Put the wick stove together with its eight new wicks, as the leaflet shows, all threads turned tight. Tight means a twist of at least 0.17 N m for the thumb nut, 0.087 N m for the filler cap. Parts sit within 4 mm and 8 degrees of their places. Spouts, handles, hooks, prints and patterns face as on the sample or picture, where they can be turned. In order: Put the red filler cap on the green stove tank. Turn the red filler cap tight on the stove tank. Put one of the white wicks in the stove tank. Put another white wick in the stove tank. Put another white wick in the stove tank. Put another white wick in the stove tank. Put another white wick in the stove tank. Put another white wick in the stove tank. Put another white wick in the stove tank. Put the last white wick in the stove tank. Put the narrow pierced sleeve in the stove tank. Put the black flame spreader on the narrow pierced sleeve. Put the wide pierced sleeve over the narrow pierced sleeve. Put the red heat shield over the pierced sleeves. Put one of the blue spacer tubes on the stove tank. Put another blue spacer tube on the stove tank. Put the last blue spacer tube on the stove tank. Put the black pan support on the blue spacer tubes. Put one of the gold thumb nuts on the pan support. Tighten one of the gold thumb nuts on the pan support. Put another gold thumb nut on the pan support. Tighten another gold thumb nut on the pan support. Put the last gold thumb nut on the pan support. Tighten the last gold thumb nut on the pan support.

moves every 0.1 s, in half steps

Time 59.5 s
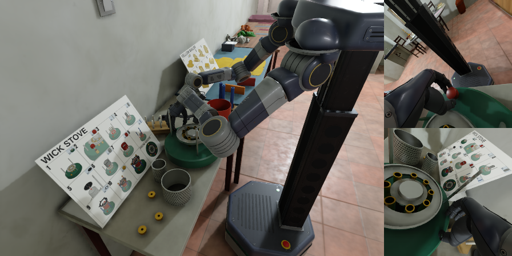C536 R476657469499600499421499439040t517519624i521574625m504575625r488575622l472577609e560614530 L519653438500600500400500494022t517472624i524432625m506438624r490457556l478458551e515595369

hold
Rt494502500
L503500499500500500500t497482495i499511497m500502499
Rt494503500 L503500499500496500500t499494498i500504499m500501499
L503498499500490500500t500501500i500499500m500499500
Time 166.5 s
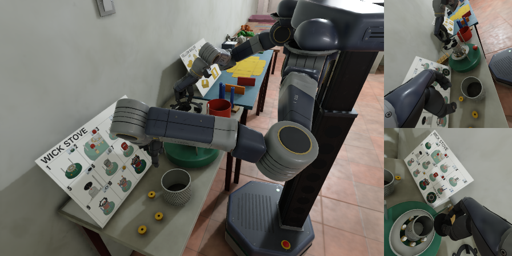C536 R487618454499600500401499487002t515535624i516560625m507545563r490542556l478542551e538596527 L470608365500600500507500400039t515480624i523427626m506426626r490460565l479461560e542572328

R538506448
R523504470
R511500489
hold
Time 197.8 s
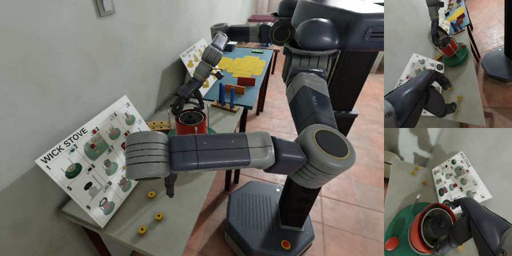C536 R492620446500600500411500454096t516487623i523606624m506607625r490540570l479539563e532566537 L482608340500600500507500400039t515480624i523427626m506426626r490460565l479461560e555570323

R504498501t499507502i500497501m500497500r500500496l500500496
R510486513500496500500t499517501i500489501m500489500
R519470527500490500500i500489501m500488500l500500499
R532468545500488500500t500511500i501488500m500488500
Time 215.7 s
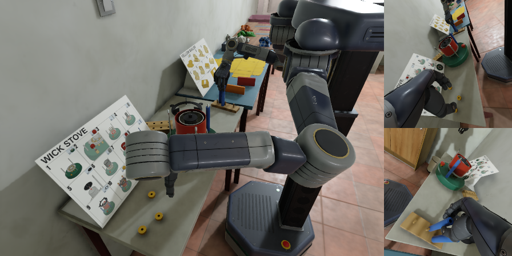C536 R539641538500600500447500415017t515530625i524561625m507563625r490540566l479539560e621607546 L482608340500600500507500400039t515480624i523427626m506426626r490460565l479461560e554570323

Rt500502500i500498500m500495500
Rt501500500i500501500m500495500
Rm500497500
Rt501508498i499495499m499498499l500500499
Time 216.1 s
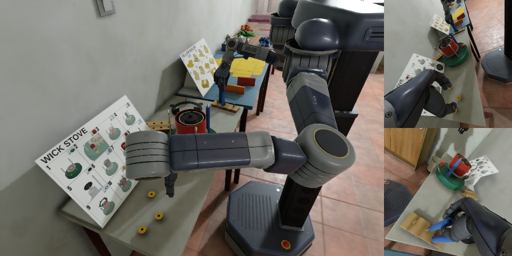C536 R539641538500600500447500415015t515530625i524560626m507558626r490540566l479539560e621607546 L482608340500600500507500400039t515480624i523427626m506426626r490460565l479461560e554570323

Rt500513496i499492498m499497497r500500497l500500497
R504496501t500509498i499495499m500498499
R504478501t500509498i499495499m500497499r500500497l501500497
R499456497t501510497i499494498m500496498r500500497l501501498
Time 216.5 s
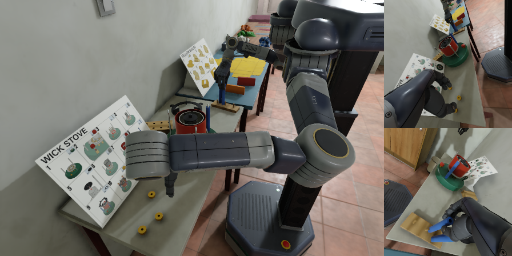C536 R539637538500600500447500416012t515532624i524559626m506559626r490540562l479539556e621607546 L482608340500600500507500400039t515480624i523427626m506426626r490460565l479461560e554570323

R488446482t501511497i499493497m500495497l501501498
R475444466500502500500t501512496i499492497r500500497l500500498
R458448449500504500500t501514496m500495498l500500498e455484532
R445452433500506500500t501515495i498492497m499494497r500501497l500500498e441482535
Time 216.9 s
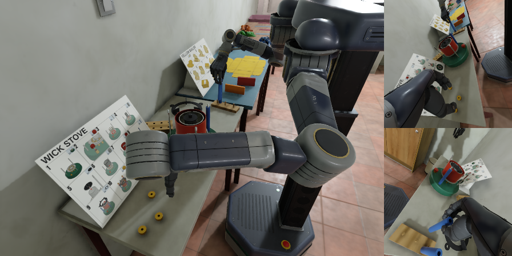C536 R533627531501600500445500416011t515532624i525558626m507558625r490540559l479540554e615603553 L483608340500600500507500400039t515480624i523427626m506426626r490460565l479461560e554570323

R440456424499510502500l500501498e431486528
R440458424499512502500e423486526
R439460426499512502500t501514496m500494498r499501499l500501499e414480522
R440460424499512502500e407474517
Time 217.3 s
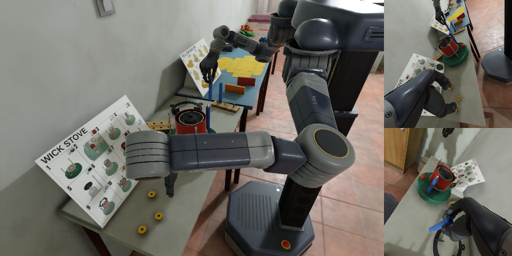C536 R516616512500600500438500422011t514532624i524559625m506558625r490541557l479541552e597599559 L482608340500600500507500400039t515480624i523427626m506426626r490460565l479461560e554570323

R440460424499510502500e402470513
R440462424499510502500i498491497r500501499l500501499
R440462424500510500500
R440460424500510500500
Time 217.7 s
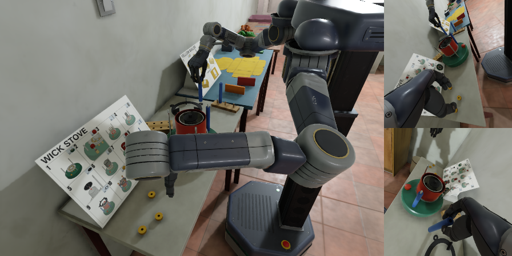C536 R502608495501600500432501426011t514532624i524558625m506558625r490542556l478542551e574592560 L482608340500600500507500400039t515480624i523427626m506426626r490460565l479461560e554570323

R440462424499510502500
R439462426499510502500e405456469
R439462426499510502500e410452462
R440462424499510502500e413454453
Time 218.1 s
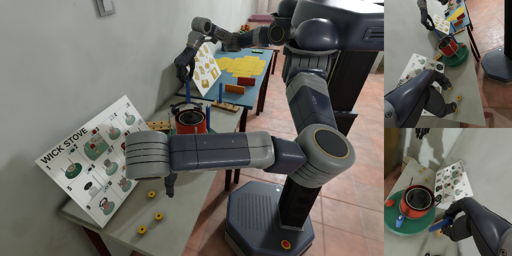C536 R487599478500600500427500432011t514532624i524558625m506558625r490542556l478542551e552581553 L482608340500600500507500400039t515480624i523427626m506426626r490460565l479461560e555570323

R440462424499512502500e419456444
R440462424499512502500e425454438
R439464426499510502500
R442468430499506502500
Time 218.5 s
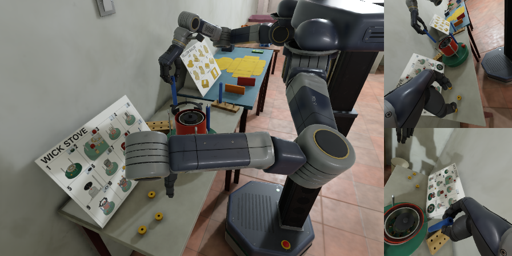C536 R473592460500600500422500438011t514532624i524558625m506558625r490542556l478542551e535571540 L482609340500600500507500400039t515480624i523427626m506426626r490460565l479461560e555570323

R457482446499504502500
R474498468
R490502487
R500500500
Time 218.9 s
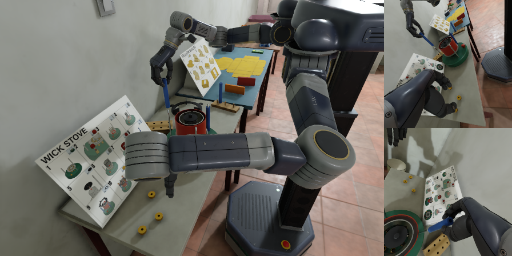C536 R467591454500600500421500439011t514532624i524558625m506558625r490542556l478542551e529568531 L482609340500600500507500400039t515480624i523427626m506426626r490460565l479461560e555570323

hold
hold
hold
R500506500
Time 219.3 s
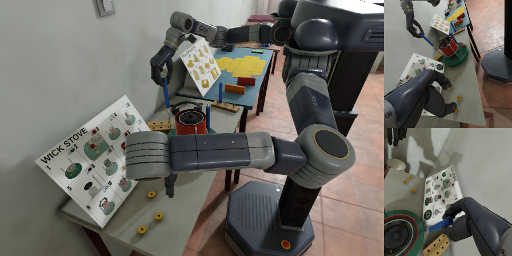C536 R467591454500600500421500439011t514532624i524558625m506558625r490542556l478542551e529568531 L482608340500600500507500400039t515480624i523427626m506426626r490460565l479461560e555570323

R501512498
R503512499
R502508501
R503512503
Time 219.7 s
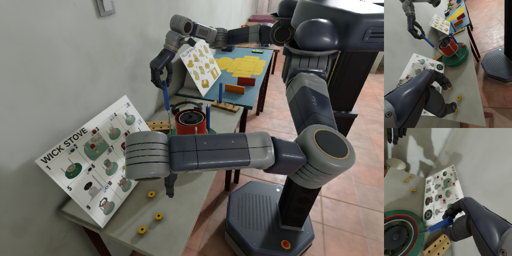C536 R467594453500600500421500439011t514532624i524558625m506558625r490542556l478542551e529570530 L482609340500600500507500400039t515480624i523427626m506426626r490460565l479461560e555570323

R504516501
R504510501e501500503
hold
hold
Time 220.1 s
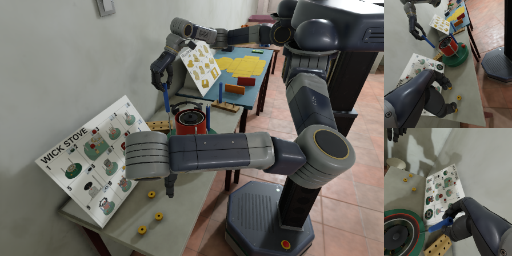C536 R467596453500600500421500439011t514532624i524558625m506558625r490542556l478542551e529570531 L482609340500600500507500400039t515480624i523427626m506426626r490460565l479461560e555570323

hold
hold
hold
R503498503
hold
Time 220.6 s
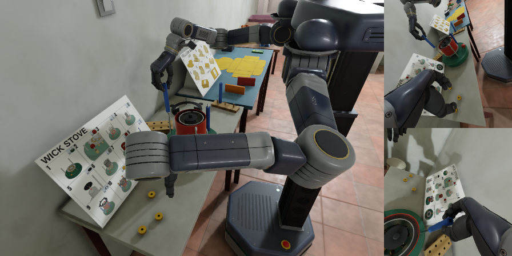C536 R467596453500600500421500439011t514532624i524558625m506558625r490542556l478542551e529570531 L482608340500600500507500400039t515480624i523427626m506426626r490460565l479461560e555570323

hold
hold
R504510506497500501500
R503524508496500500500
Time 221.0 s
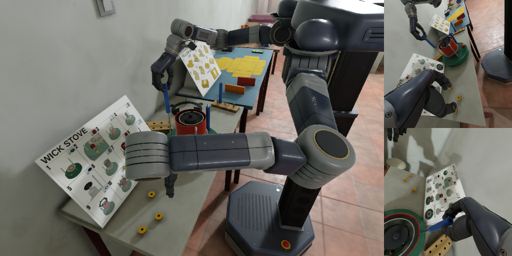C536 R467597454500600499421499439011t514532624i524558625m506558625r490542556l478542551e530572532 L482609340500600500507500400039t515480624i523427626m506426626r490460565l479461560e555570323

R504540506
R505554504
R503572503501500498500
R497574501
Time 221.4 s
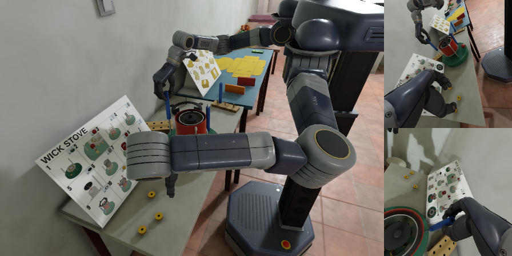C536 R467609454500600498421498439010t513532624i524558625m506558625r490542556l478542551e532579533 L482609340500600500507500400039t515480624i523427626m506426626r490460565l479461560e555571323

R501558503e512526503
R506554502e512522503
R506552502e512526498
R504552501e510528496
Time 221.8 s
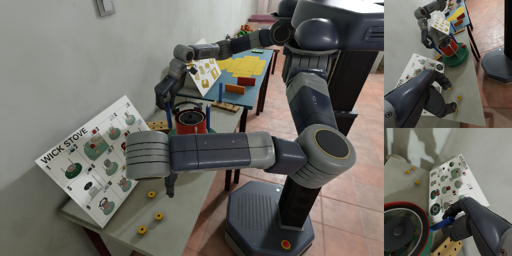C536 R467622454499600498421498439010t514532624i524558625m506558625r490542556l478542551e535585533 L483608340500600500507500400039t515480624i523427626m506426626r490460565l479461560e555570323

R502548501e509524495
R501542503e508520497
R503532503e505514498
R504520501
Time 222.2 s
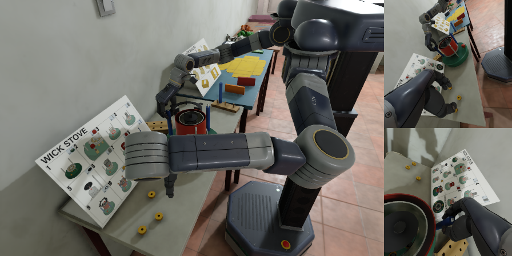C536 R467630454500600498421498439010t514532624i524558625m506558625r490542556l478542551e537590532 L482609340500600500507500400039t515480624i523427626m506426626r490460565l479461560e555570323

R504508501
hold
hold
Rt501511497i499494498m500495498
Rt500504499i500498499m500498499
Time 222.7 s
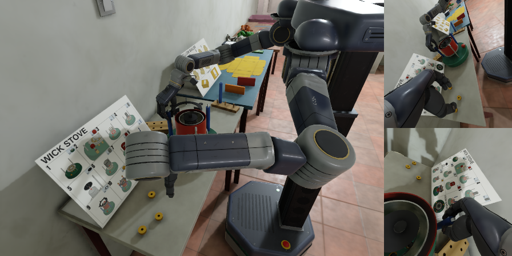C536 R467632454500600498421498439010t514532624i524558625m506558625r490542556l478542551e538590532 L482608340500600500507500400039t515480624i523427626m506426626r490460565l479461560e555570323

R502500501t500499500i500501500m500501500
Rt500498500i500502500m500502500
Rt500497500i499503500m500503500
Rt500496500i499504500m500504500
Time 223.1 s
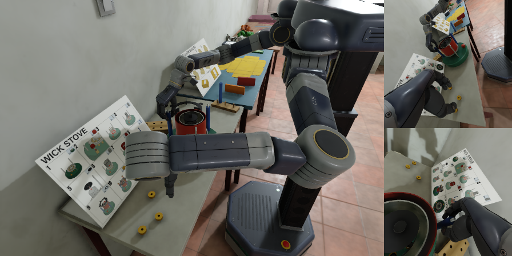C536 R467632454500600498421498439016t513530624i524560625m506560625r490542556l478542551e538590532 L482608340500600500507500400039t515480624i523427626m506426626r490460565l479461560e555570323

Rt501494500i500509500m500509500r500500503l500498503
Rt501496500r500499504l500499503
R503498503t501498500i500505500r500500505l501498506
Rr500500504l500499503
